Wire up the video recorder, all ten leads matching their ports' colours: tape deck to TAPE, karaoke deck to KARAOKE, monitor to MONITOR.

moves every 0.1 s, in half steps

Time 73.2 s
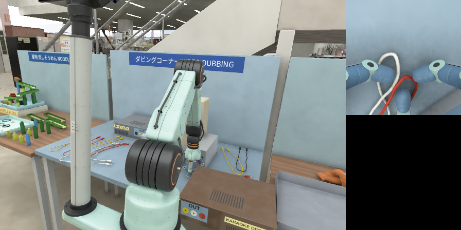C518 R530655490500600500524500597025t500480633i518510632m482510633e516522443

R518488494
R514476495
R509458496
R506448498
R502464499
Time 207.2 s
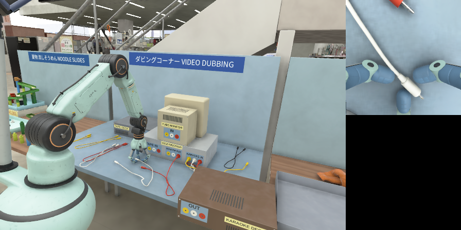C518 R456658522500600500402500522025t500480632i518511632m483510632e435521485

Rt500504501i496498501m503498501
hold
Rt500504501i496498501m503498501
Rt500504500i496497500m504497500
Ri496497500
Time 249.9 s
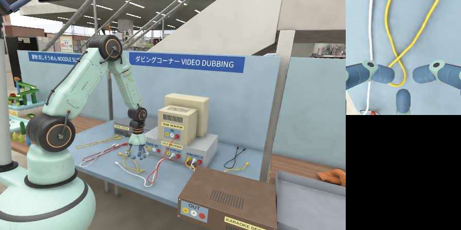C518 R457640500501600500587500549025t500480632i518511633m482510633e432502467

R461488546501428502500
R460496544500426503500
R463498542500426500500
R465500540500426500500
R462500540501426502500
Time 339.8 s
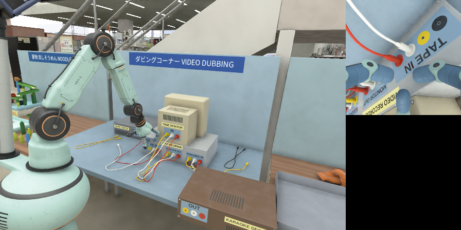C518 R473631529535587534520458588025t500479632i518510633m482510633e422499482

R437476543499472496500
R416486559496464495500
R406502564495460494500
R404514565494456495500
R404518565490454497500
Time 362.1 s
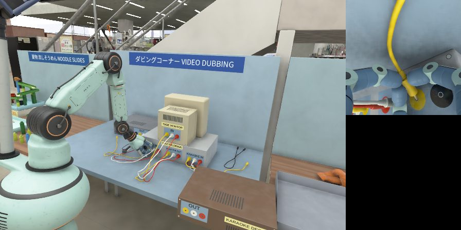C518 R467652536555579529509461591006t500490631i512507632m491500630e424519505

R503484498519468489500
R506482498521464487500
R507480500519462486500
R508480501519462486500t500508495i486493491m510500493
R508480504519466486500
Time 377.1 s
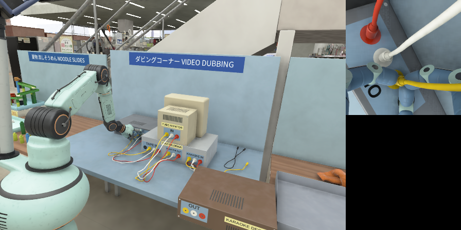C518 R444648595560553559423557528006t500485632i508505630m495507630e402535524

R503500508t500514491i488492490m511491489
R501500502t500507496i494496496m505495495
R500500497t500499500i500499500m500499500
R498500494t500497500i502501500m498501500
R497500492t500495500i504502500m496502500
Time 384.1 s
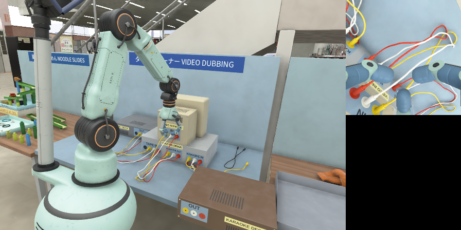C518 R497602490500600500400500502025t500479633i518510633m483510632e452484443

R524502492
R551504485
R582506477
R602508470
R612514473
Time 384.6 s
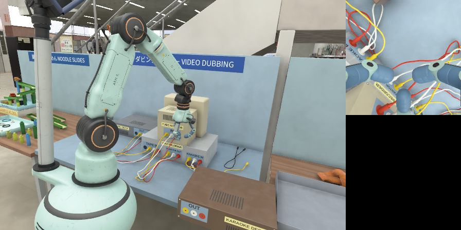C518 R514603486500600501400500502025t500479633i518510633m483510632e460486446

R612520480
R611530496
R609540510
R602550524
R596556536
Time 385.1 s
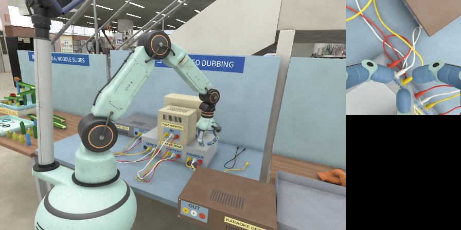C518 R546614487499600500400499502025t500479633i518510633m483510632e482499453

R593560543
R589560547
R587562548
R584562547
R584562547
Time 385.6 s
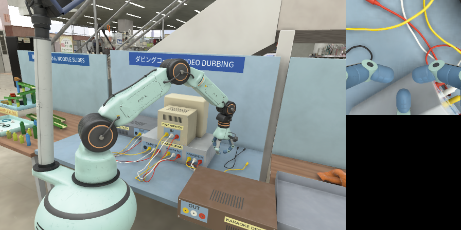C518 R570630499499600500400499502025t500479633i518510633m483510632e502522462

R581560547
R575564545
R562568541
R541566532
R518556521
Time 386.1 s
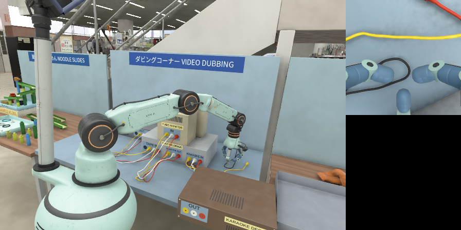C518 R585645508499600500400499502025t500479633i518510633m483510632e515555468

R504530512
R501510504
hold
hold
R512516493502502496500
R522534486504502492500
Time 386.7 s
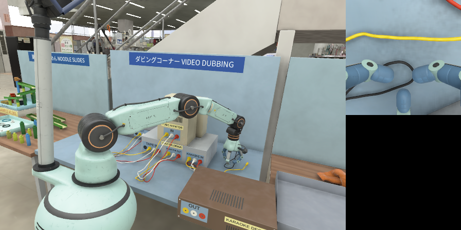C518 R587651509501600501400501503025t500479633i518510633m483510632e516559468

R519538489
R508530497
R500522500
R498514501
R498508501
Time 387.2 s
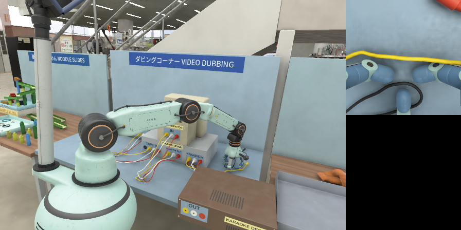C518 R590658508504600502400503503025t500479633i518510632m483510632e517564467

hold
Rt500505500i496498500m504497500
hold
Rt500505500i496498501
Rt500504500i496498501m504498500
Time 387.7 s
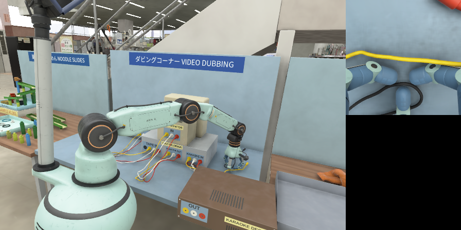C518 R589658508504600502400504503016t500484633i514508632m486508632e517564467

Rt500504500m504498501
Rt500504500i496498500m504498500
Rt500504500i496498500m504498500
Rt500504500i496498500m504498500
Rt500505500i496498501m504498500
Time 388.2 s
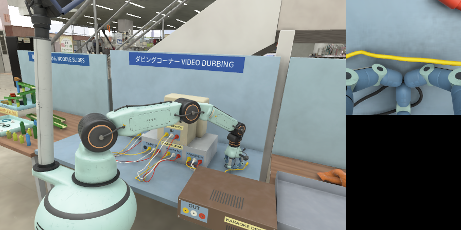C518 R589658508504600502400504503003t500490632i508505632m492505632e517564467

Rt500505500m504498500
Rt500505500i496497500m504497500
Rt500501499i500499499m505497499
Rt500503498i497498498m503498498
Rt500506496i493496495m506496495
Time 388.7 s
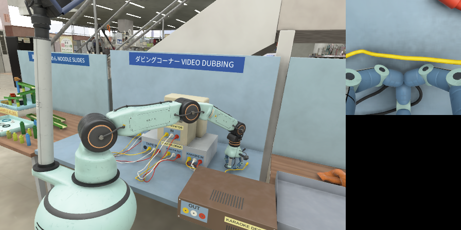C518 R589658508504600502400504503001t500492634i508505634m493505634e517564467

Rt500508495i490495493m509495493
Rt500509494i490494492m510494492
hold
hold
R499490498
R497474500498500501500
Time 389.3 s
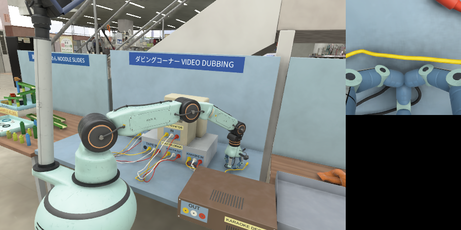C518 R589656508503600502400503503001t500492634i508505633m493505634e517563467

R497450500498500504500
R494432499498500504500
R493416498498500504500
R492402499498500504500
R490398497
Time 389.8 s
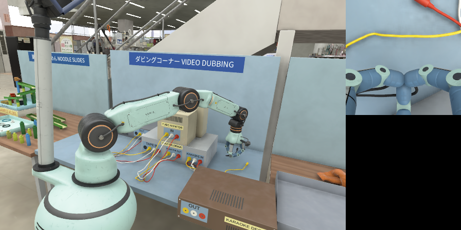C518 R587635508500600500400500503001t500493634i508505633m493505634e515551467

R489396495
R489396495498502501500
R489396495498504501500
R488398494500504500500
R487400492501504502500
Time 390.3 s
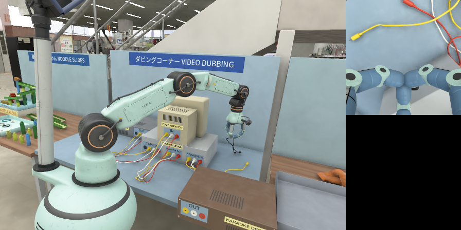C518 R584607506501600500400501506001t500493634i508505633m493505634e509535464

R487400489500506503500
R489402488498508501500
R486404488500508500500
R485408486500508500500
R485412483500510500500
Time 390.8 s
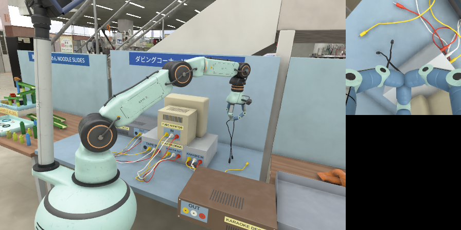C518 R580580502501600500401501513000t500493634i508505633m493504634e505524461

R484414482500510500500
R483416480502510499500
R483418480502512496500
R482424479502512496500
R483428480502510496500
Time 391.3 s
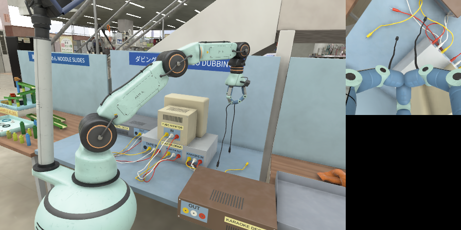C518 R576558497503600502403503524000t500493634i508505633m493504634e499514457

R487438482502508496500
R488450487500508497500
R490462490502506499500
R495476494502504499500
R499488496
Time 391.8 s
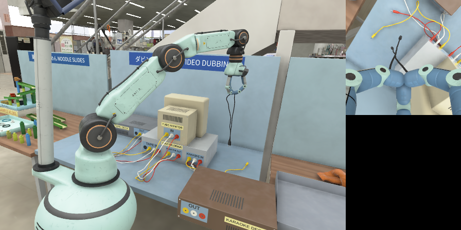C518 R573547494506600503404505529000t500493634i508505633m493504634e496509454

hold
R500500500
hold
hold
hold
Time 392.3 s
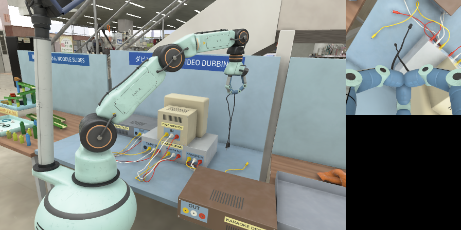C518 R573547494506600503404505529000t500493634i508505633m493504634e496509454

hold
R498500501
hold
hold
hold
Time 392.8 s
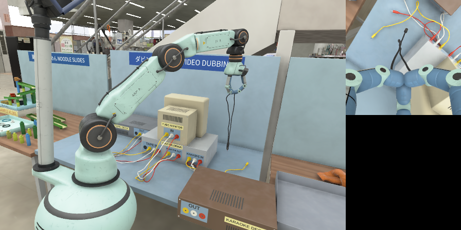C518 R573547494506600503404505529000t500493634i508505633m493504634e496509454

hold
hold
hold
hold
hold
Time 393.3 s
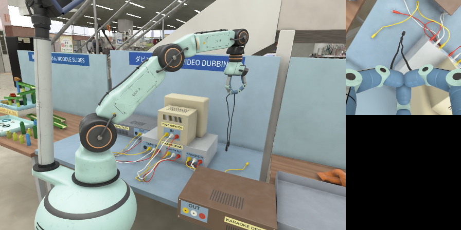C518 R573547494506600503404505529000t500493634i508505633m493504634e496509454

hold
hold
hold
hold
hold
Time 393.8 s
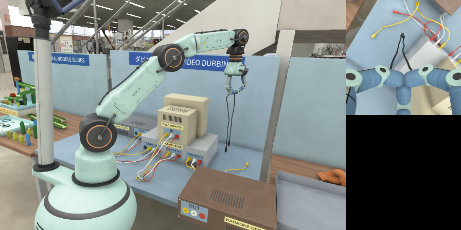C518 R573547494506600503404505529000t500493634i508505633m493504634e496509454

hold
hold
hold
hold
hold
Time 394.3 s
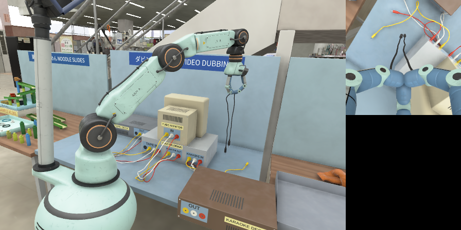C518 R573547494506600503404505529000t500493634i508505633m493504634e496509454

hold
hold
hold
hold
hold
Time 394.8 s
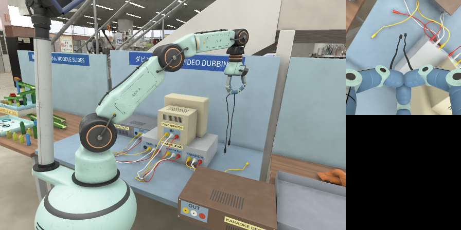C518 R573547494506600503404505529000t500493634i508505633m493504634e496509454

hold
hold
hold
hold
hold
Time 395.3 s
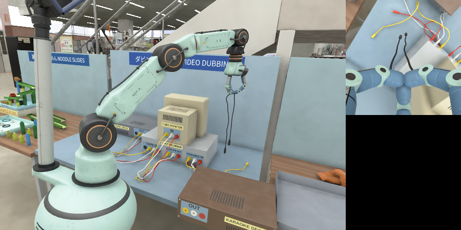C518 R573547494506600503404505529000t500493634i508505633m493504634e496509454

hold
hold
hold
R492496493500500503500
R485492486498498504500
R477488479496498505500
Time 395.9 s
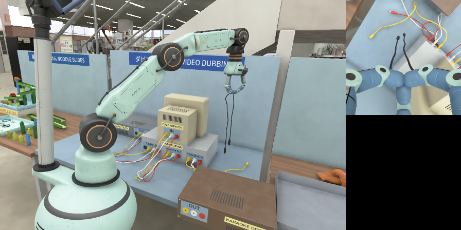C518 R572547493504600502404504528000t500493634i508505633m493504634e495508453

R470486472498500507500
R460484465498500507500
R451480459
R439476453
R430474452498502501500
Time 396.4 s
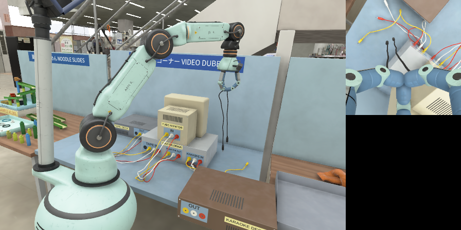C518 R560542483501600501404500528000t500493634i508505633m493504634e482496447

R418472449
R407472451498502501500
R401472459500504500500
R398476466500506500500
R395480475498508501500
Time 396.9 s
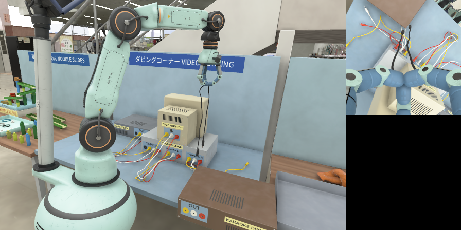C518 R535535470501600501405501531000t500493634i508505633m493504634e455483436

R392484485500510503500
R388488495500510503500
R385492505498510501500
R382494515498512501500
R382496522500514503500
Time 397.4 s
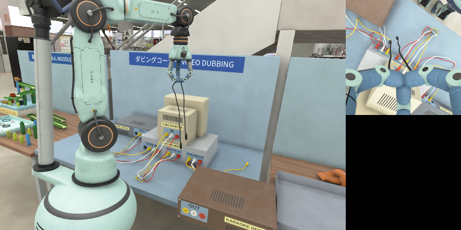C518 R504533469501600500409501541000t500493634i508505633m493504634e430480424

R385500529500516503500
R387502538501516502500
R388502547501514502500
R390504553501514502500
R390506560500516503500
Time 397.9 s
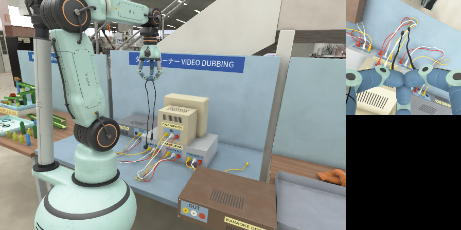C518 R473534479502600500415502553000t500493634i508505633m493504634e425481408

R394506565501516504500
R397508573502516503500
R399510579501516502500
R400512583501516502500
R403514588502518503500
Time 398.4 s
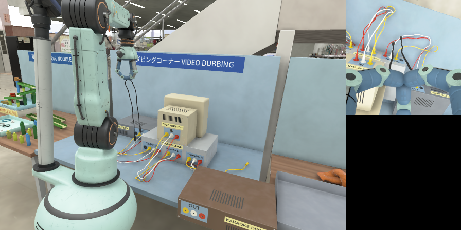C518 R446536497502600499424502565000t500493634i508505633m493504634e439480412

R407516590502518503500
R413518591501516502500
R415522594501516502500
R421526595501516502500
R428530598501516502500
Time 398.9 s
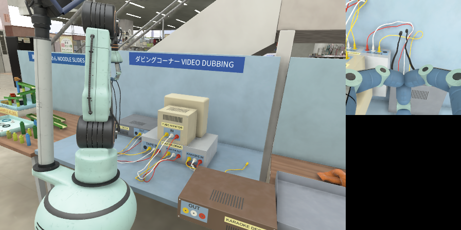C518 R423542521501600499435501576000t500493634i508505633m493504634e439481437

R435532597502516503500
R440536598502518503500
R445540597501516502500
R452544594503516500500
R459548589503516500500
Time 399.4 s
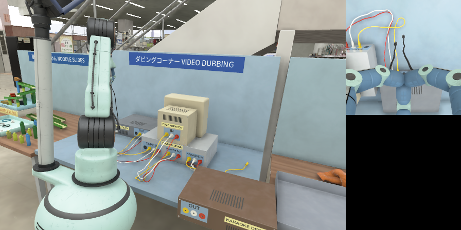C518 R408551546500600499447501585000t500493634i508505633m493504634e431490463

R466552582503514500500
R470556571501512502500
R474560559501510502500
R477562547502508499500
R480564530502506499500
